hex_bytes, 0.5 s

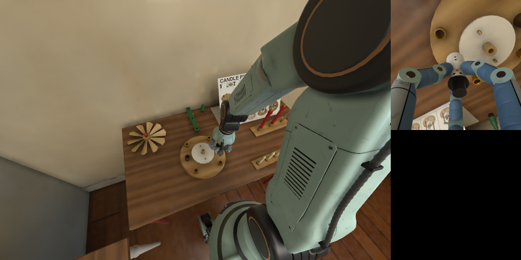R 111 593 324, -6 100 2, -69 -5 72, 14, tips 0 -13 145, 14 8 146, -13 8 146. Base. Camera 725, 0 81 58, 100 0 0

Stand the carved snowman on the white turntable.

9B98AC7EB7D77FF386FFF8007F780E8087EF80080F8067F4800800800
